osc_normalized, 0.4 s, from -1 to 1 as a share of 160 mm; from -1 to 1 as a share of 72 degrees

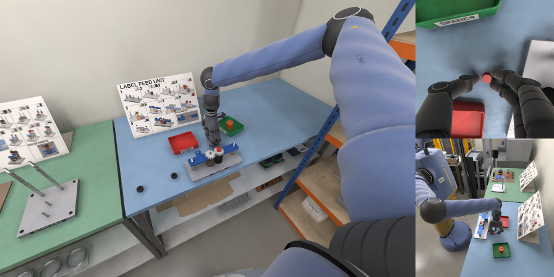R 756 -254 22, 0 0 -100, -99 -13 0, 23, tips 0 -22 176, 15 23 178, -15 22 178. Base. Camera 135 -32 673, 68 -22 -70, -32 -95 0

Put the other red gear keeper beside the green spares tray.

[-0.005, -0.003, 0.158, 0.000, 0.000, 0.000, 0.59, 0.000, -0.002, 0.006, 0.000, -0.006, 0.000, 0.000, -0.007, -0.001, 0.000, 0.000, 0.000]
